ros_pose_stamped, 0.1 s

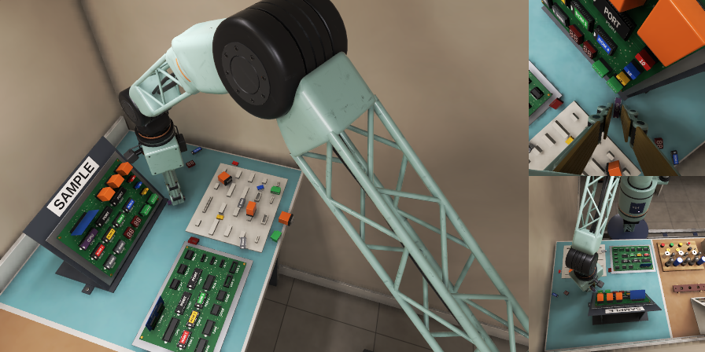R 841 -376 37, 0 0 -100, 66 -75 0, 22. Camera 388 162 907, 20 -60 -77, -95 -31 -1
pose: {position: {x: 0.8409, y: -0.3761, z: 0.0372}, orientation: {x: 0.937, y: 0.350, z: 0.000, w: 0.002}}
gripper: {position: 0.0221}

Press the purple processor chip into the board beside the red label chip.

pose: {position: {x: 0.8412, y: -0.3771, z: 0.0292}, orientation: {x: 0.937, y: 0.350, z: 0.001, w: 0.003}}
